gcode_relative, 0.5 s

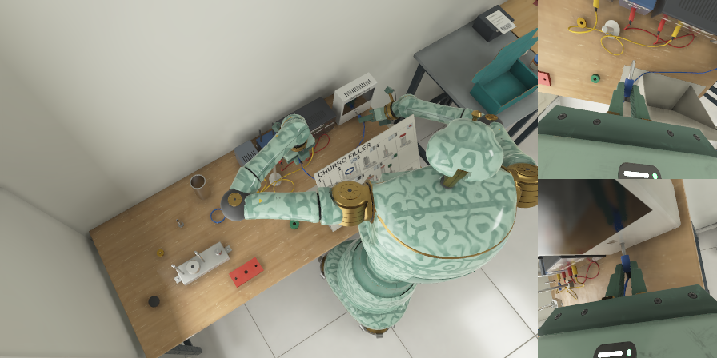R 529 55 45, 22 67 -71, 36 -73 -58, 12. L 287 349 252, -2 -7 -100, 49 -87 5, 12. Base. Camera -342 442 1624, 38 1 -92, -9 -99 -5

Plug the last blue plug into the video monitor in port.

T1 G91 G1 X8.9 Y4.4 Z0.9 A0.0 B0.0 C0.0 S0.0
T2 G91 G1 X0.0 Y0.0 Z0.0 A0.0 B0.0 C0.0 S0.0
